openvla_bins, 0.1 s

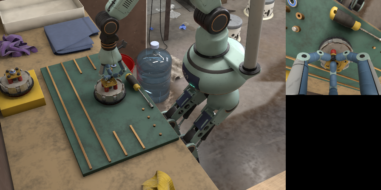R -132 -77 1333, 0 74 67, 39 62 -69, 14, tips 0 -15 132, 13 7 132, -13 7 132. Base. Camera 940, 0 -74 -67

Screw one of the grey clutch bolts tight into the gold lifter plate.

128 128 128 128 96 99 26 128 128 128 128 128 128 128 128 128 128 128 128
